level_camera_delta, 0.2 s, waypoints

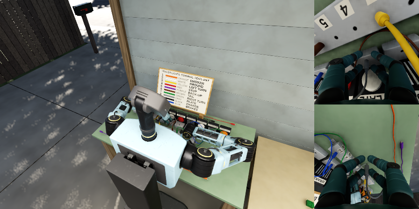R 95 1009 709, -16 95 27, -81 3 -58, 4, tips 19 -11 131, 19 10 131, -19 11 131, -19 -11 131. L 5 1102 1013, 26 95 19, -60 0 80, 17, tips 19 17 131, 19 -16 131, -19 -17 131, -19 17 131. Base. Camera 1154, -6 66 75, 100 9 0

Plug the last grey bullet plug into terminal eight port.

R500498500500500500501i500500500m500467479r500532480 L499499499500500500502t500500500i500498500r500501500 B500500500
